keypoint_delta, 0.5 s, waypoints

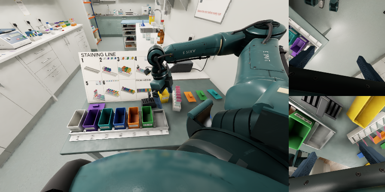R 104 341 333, 30 95 -13, 56 -6 83, 110. L -371 187 47, 0 100 0, -82 0 -57, 110. Base. Head -34 45. Camera 469, 0 70 71, 100 0 0

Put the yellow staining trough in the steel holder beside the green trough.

R552503563430497515506508436 L500500500 B500500500
